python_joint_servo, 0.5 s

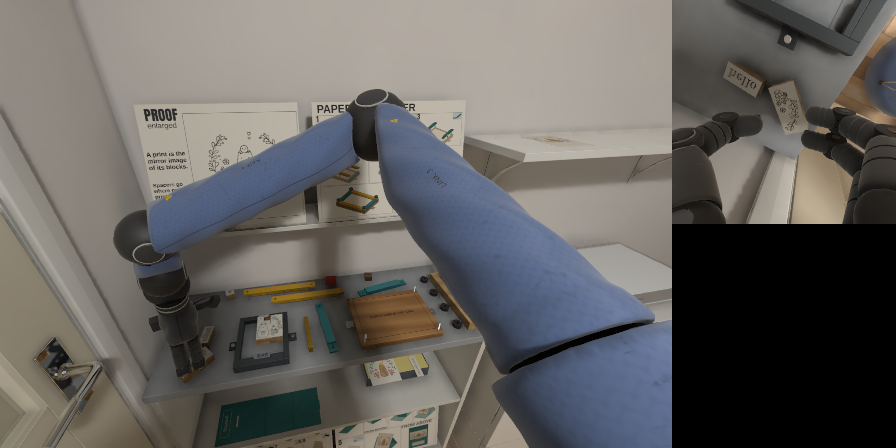R joints 109 3 -109 108 -65 1 -2, 653 197 66, 17 8 -98, -95 -26 -19, 44, tips 0 -35 160, 15 32 160, -15 31 160. Torso joints 597. Base. Head -16 28. Camera 145 -27 641, 85 -24 -47, -27 -96 0
arm.servo_j([1.898, 0.054, -1.905, 1.879, -1.137, 0.024, -0.029])
arm.gripper.move(0.044)
arm.move_thumb(0.000, -0.035, 0.160)
arm.move_index(0.015, 0.032, 0.160)
arm.move_middle(-0.015, 0.031, 0.160)
torso.move(0.597)
base.move(0.000, 0.000, 0.000)
head.move(-0.271, 0.485)

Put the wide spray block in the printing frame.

arm.servo_j([1.911, 0.007, -1.938, 1.756, -1.151, 0.245, -0.474])
arm.move_thumb(0.000, -0.034, 0.158)
arm.move_index(0.015, 0.033, 0.160)
arm.move_middle(-0.015, 0.033, 0.160)
